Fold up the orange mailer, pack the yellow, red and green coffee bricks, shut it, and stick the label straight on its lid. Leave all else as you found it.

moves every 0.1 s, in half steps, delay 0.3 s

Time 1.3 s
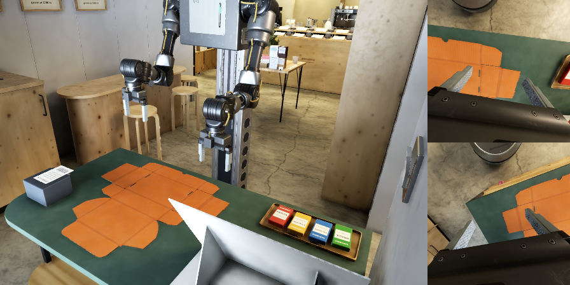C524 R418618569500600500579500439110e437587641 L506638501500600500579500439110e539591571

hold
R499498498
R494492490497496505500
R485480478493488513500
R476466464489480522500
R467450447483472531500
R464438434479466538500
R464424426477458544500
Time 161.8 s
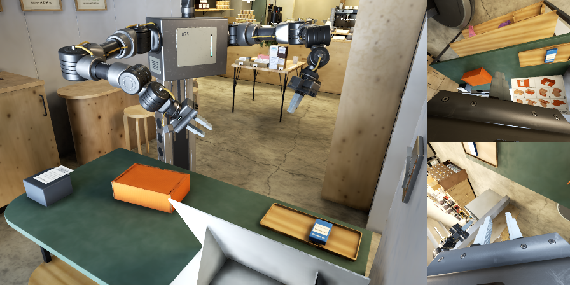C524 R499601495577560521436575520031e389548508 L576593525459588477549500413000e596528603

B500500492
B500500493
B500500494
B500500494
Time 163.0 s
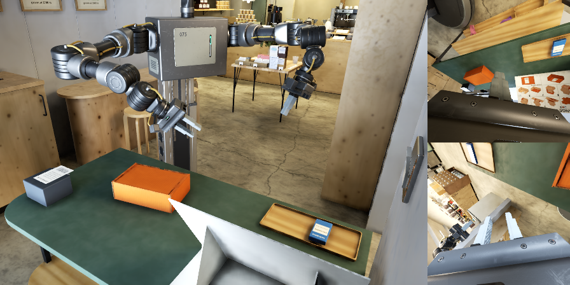C524 R490601493578560516438575523031e381548513 L568593519457588479543500410000e593528595

hold
hold
B500500499
B500500498
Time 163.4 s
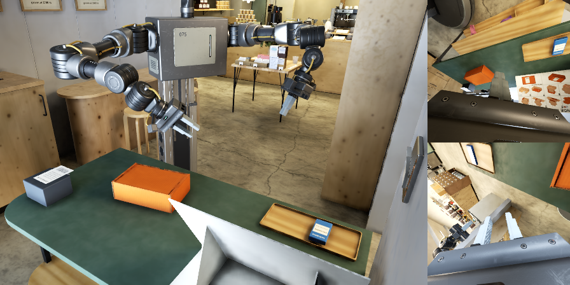C524 R489601493578560515438575524031e380548514 L567593518457588480543500410000e593528594

B500500496
B500500493
B500500491
B500500489
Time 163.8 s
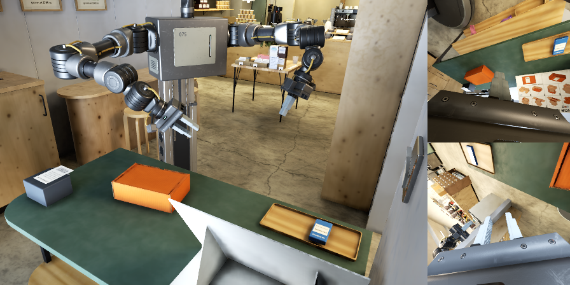C524 R488601492578560515438575524031e379548514 L567593517457588480542500409000e593528594

B500500487
B500500486
B500500485
B500500484
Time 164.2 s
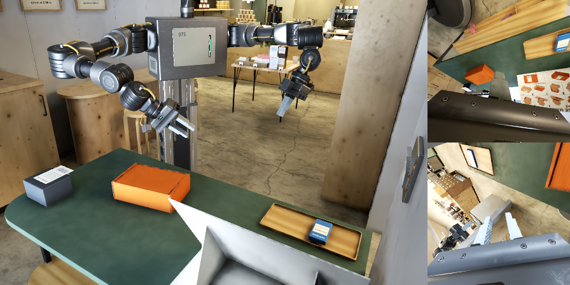C524 R484601492579560513439575526031e376548516 L563593515457588481540500408000e591528590

B500500484
B500500483
B500500483
B500500484
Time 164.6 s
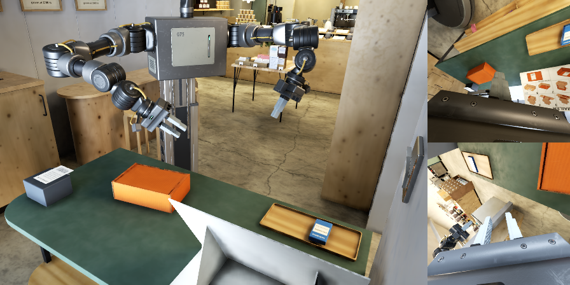C524 R477601491579560509440575529031e370548521 L557593510456588483536500407000e589528585

B500500484
B500500485
B500500486
B500500488
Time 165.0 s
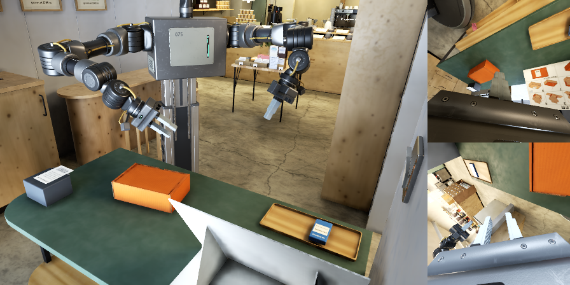C524 R469601491580560505441575532031e364548526 L550593506455588485531500405000e585528579

B500500489
B500500491
B500500493
B500500496
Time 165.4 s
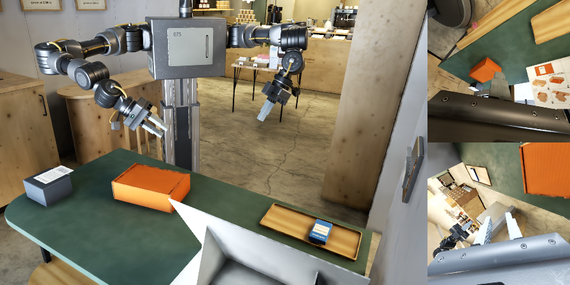C524 R462601491580560502443575534031e358548530 L544593502454588487527500404000e582528573

hold
B500500495
B500500485
B500500470
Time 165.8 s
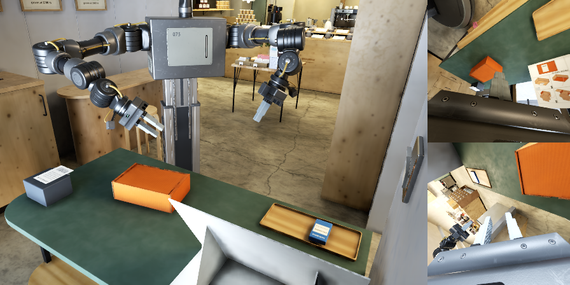C524 R459601491580560500444575535031e356548532 L541593501454588488525500403000e581528571

R494500501 L494500499 B500500457
B500500445
R494500501 L494498501 B500500437
L498498501 B500500430
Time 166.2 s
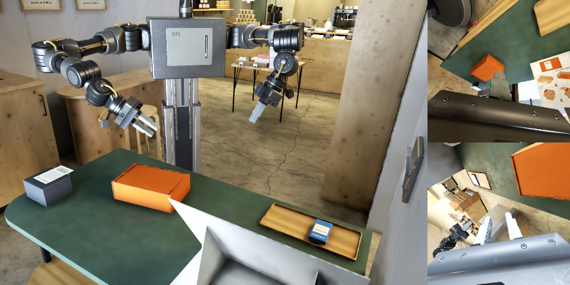C524 R452601491580560497445575538031e351548537 L535593497453588490520500402000e577528566

B500500428
B500500427
B500500430
B500500435
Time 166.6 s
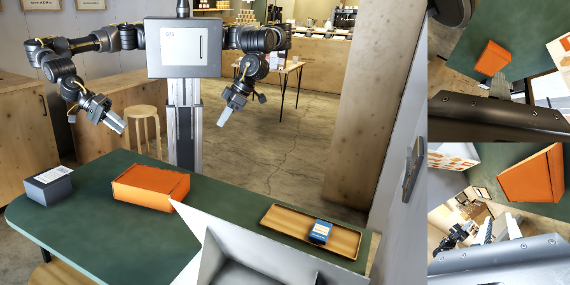C524 R422601497578560482453575547031e332548561 L504593487452588499502500400000e559528546

B500500443
B500500454
B500500466
R504498499 L504500499 B500500479
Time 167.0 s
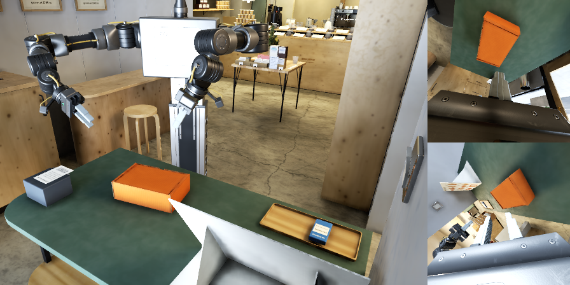C524 R391601509572560466465575556031e316548592 L469593482453588509480500402000e535528528

R505500497
R505500497 L506500499
hold
hold
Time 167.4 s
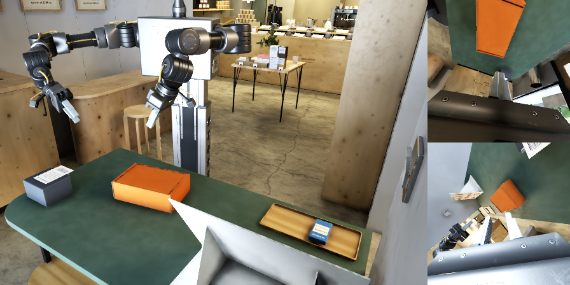C524 R376601519568560458471575560031e311548608 L451593483455588514469500405000e522528521

hold
hold
R500502500 L500502500
R502510500e500510500 L502510500e500510500
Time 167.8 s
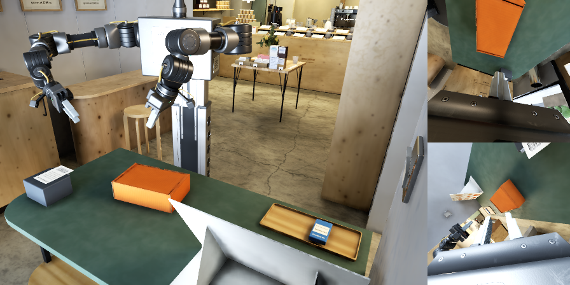C524 R377601518568560458471575560031e311548608 L452593483455588514469500405000e522528521

R502522500e500524500 L502522500e500522500
R500536500e500536500 L500536500e500536500
R498548500e500544500 L498548500e500546500
R500554500e500550500 L500556500e500552500
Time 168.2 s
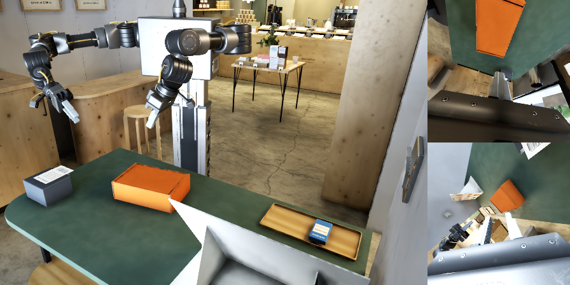C524 R376602518568560458471575560031e311549608 L451594483455588514469500405000e522528521

R500552500e500548500 L500552500e500550500
R500546500e500546500 L502546500e500546500
R500540500e500542500 L502540500e500542500
R502540500e500542500 L500540500e500542500
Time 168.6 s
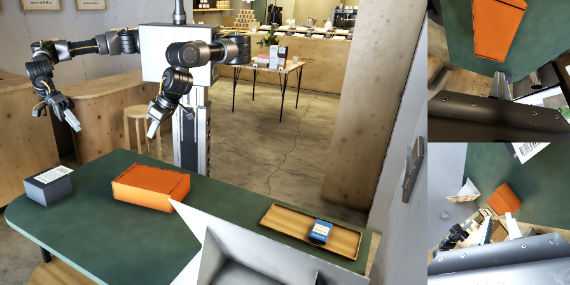C524 R376612518568560458471575560031e311558608 L451603483455588514469500405000e523538521

R500544500e500544500 L500544500e500544500
R500544500e500544500 L500544500e500544500
R500544500e500544500 L500544500e500544500
R501542502e500544500 L500542502e500544500
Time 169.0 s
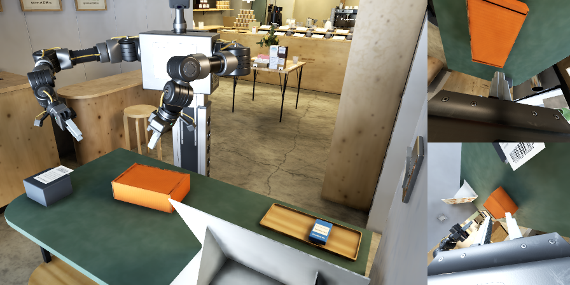C524 R377621518568560458471575560031e311567608 L452613483455588514469500405000e523547521

R500534502e500538502 L500534502e500538500
R500522500e498530501 L500522500e500526502
hold
hold
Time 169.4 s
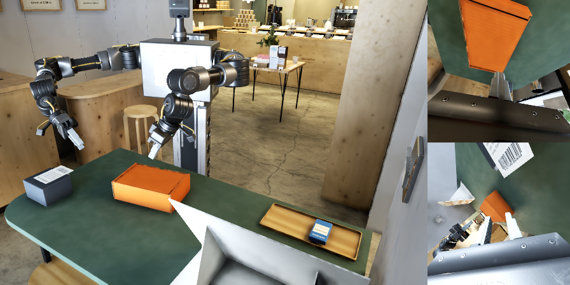C524 R377631518568560458471575560031e311577608 L451622483455588514469500405000e522556521

hold
L501502502
hold
R488498499496498499500
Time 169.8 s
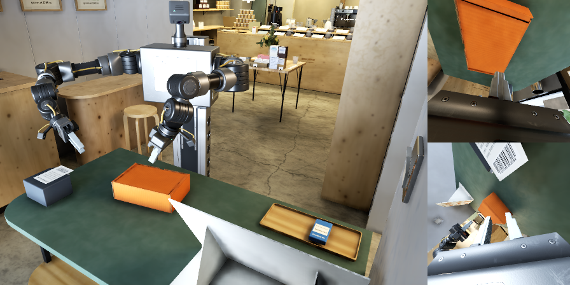C524 R376633518568560458471575560031e311580608 L451625483455588514469500405000e522560521

R454490495486494497500
R422484490477490495500 L502500499
R408484489473488494500 L505502497
R406486490471486493500 L507502496
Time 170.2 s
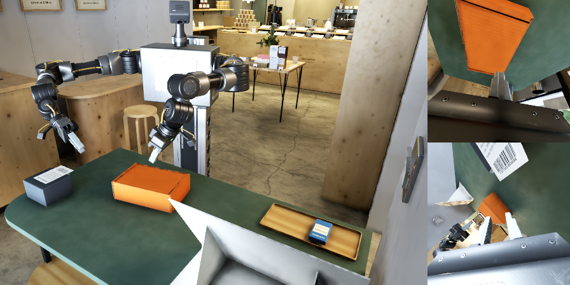C524 R376633518568560458471575559031e311580608 L452625483455588514469500405000e523560521

R408488489470486495500 L512504493500502500500
R408490489470486495500 L516506491
R408490489471488493500 L519506490500504498500e496488501
R418494491475490494500 L519506490
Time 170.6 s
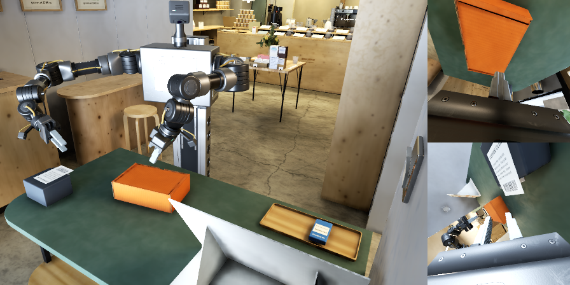C524 R358630516574548454470586541031e309581613 L452625483455588514469500405000e523560521

R452498495484494496500
L504502499
hold
hold
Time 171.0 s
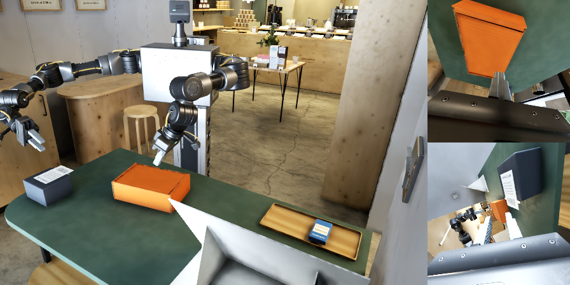C524 R339628514580536452471593520031e311582610 L456626480456588515467500406000e522558522

hold
hold
hold
R502500499 L500500498
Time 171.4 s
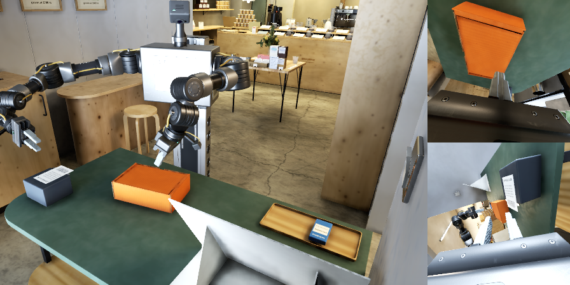C524 R337628514581534452471594517031e311582609 L457627480456588515467500406000e523558522

hold
hold
hold
R518526502496498491500
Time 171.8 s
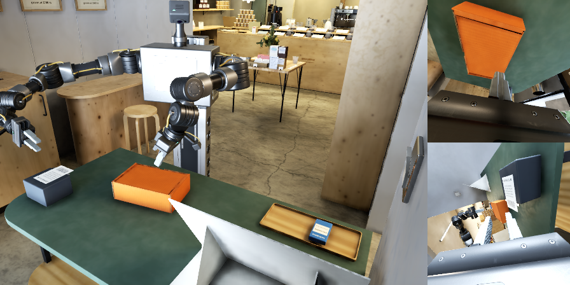C524 R337628514581534452471594517031e311582609 L456627480456588515467500405000e522558522

R536554504490498481500
R542570506487500476500
R539566507487500476500
R540560505487500478500
R541550499488500483500
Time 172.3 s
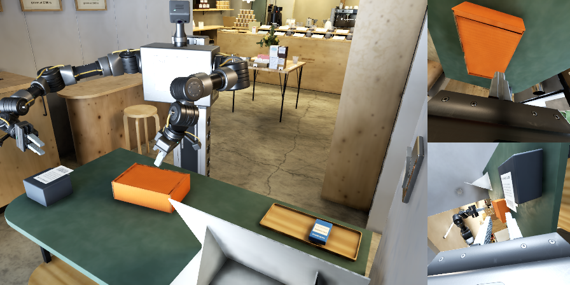C524 R341633514583527452477596514031e312589609 L457627480456588515467500406000e522558522

R542532489493500488500
R541518483
R540508478
R540506478
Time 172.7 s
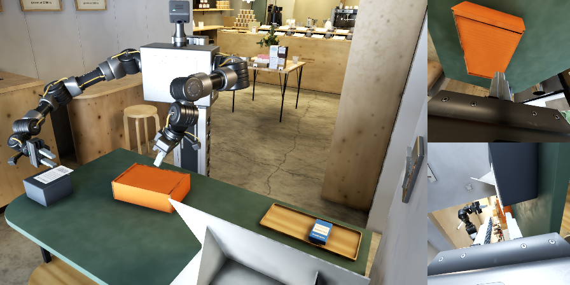C524 R349646515586510450491600505031e318605609 L456627480456588515467500406000e522558522

R540504477499500498500
R538504478
R524502487
hold
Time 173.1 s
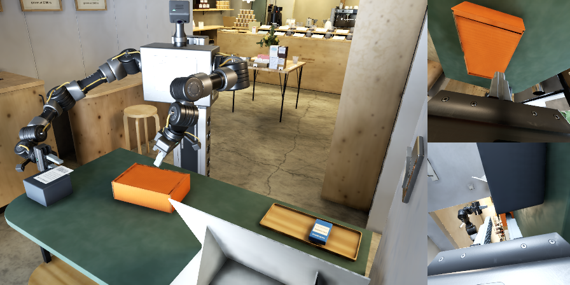C524 R358649510586507450494600503031e321609605 L456627480456588515467500406000e522558522

hold
hold
hold
hold
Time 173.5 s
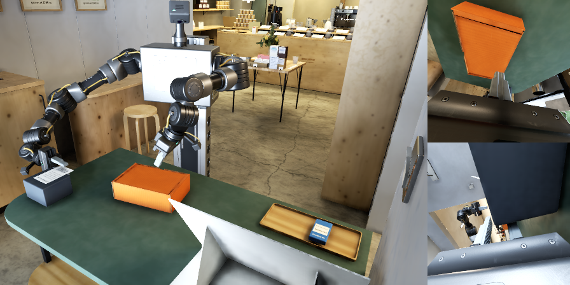C524 R363649507587505450495600503031e323611603 L456627480456588515467500406000e522558522

R500500500500500500470
R500500500
hold
hold
hold
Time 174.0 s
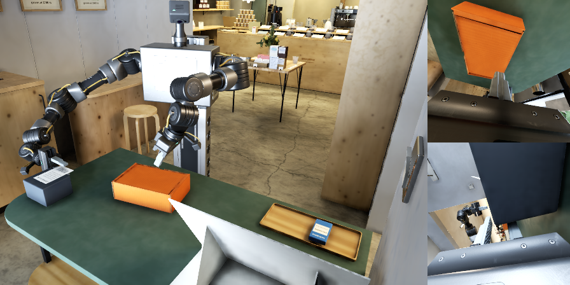C524 R363649507587506450495600503031e323611603 L456627480456588515467500406000e522558522

hold
R500500498514502495500
R499492496532502485500
R497484493544502477500
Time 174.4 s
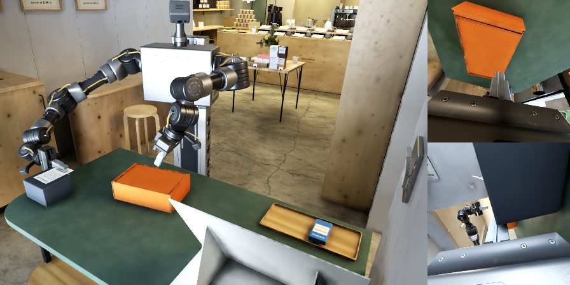C524 R363648507587505450496600502000e323611603 L456627480456588515467500406000e522558522

R496478489549502476500
R495472486549500474500
R493468486547500474500
R491462484545500476500
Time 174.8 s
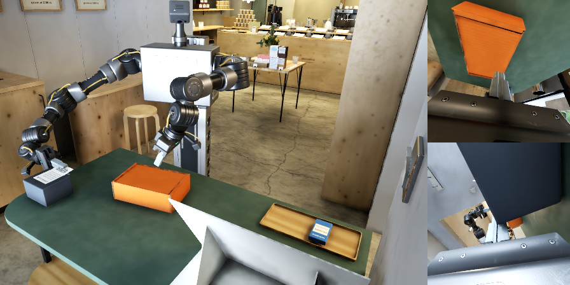C524 R363647507587504450506598520000e323610603 L456627480456588515467500406000e522558522

R489458479541500475500
R486458474536500480500
R484456472528500484500
R486452474524500487500
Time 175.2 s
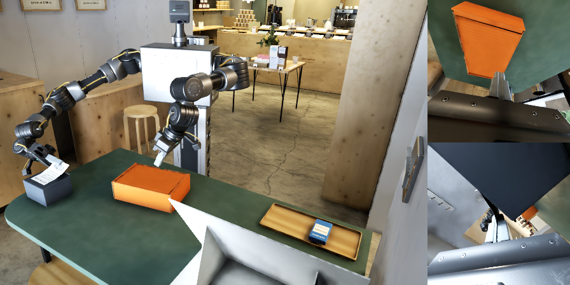C524 R361641504587505452522585548000e324607599 L456627480456588515467500405000e522558522

R487452476521500489500
R490444481519500488500
R496436489515502489500
R497444495510502492500
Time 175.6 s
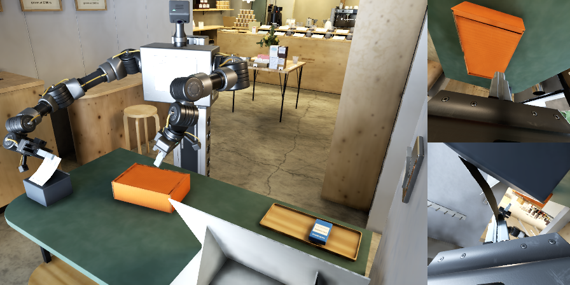C524 R358631498588504453534565568000e326601592 L456627480456588515467500406000e522558522

R498470500505502495500
hold
R500500500500500500500
hold
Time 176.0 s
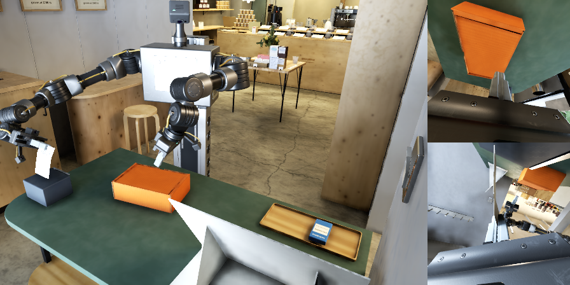C524 R356619495588502452539554575000e325596591 L456627480456588515467500406000e522558522

hold
hold
hold
hold
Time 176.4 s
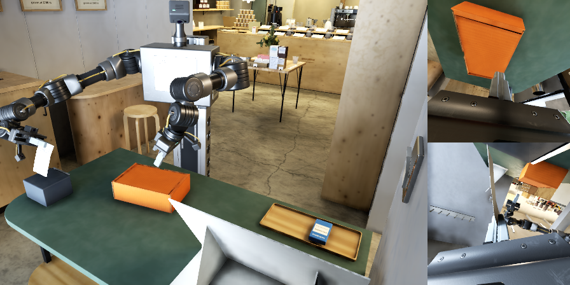C524 R356618495588502452540553575000e325596591 L456627480456588515467500406000e522558522

R501500502
hold
hold
hold
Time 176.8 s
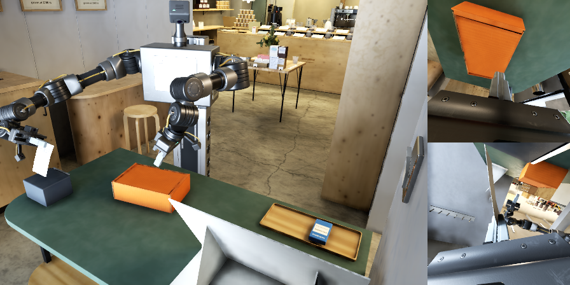C524 R356618495588502452540553575000e325596591 L456627480456588515467500406000e522558522

R543498500498498501500
R586498502496496501500
R606498504496494501500
R603498506494494501500
